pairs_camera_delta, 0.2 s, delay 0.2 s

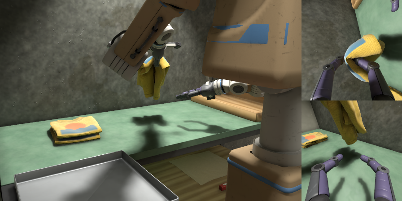R 134 -22 1140, -83 18 53, 49 -21 84, 45, tips 0 -31 146, 0 30 147. L 18 -169 1127, -7 29 96, 8 96 -28, 2, tips 0 6 147, 0 -12 147. Base. Camera 1175, 1 -97 -24

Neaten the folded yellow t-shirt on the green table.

R: position x=-48 y=+1 z=+2 rotation rx=+1.5 ry=+6.0 rz=+4.0 grip=+1 thumb thumb_x=+0 thumb_y=+0 thumb_z=+0 index index_x=+0 index_y=+0 index_z=+0 | L: position x=-1 y=+0 z=+0 grip=-2 thumb thumb_x=+0 thumb_y=-21 thumb_z=-12 index index_x=+0 index_y=+31 index_z=-17
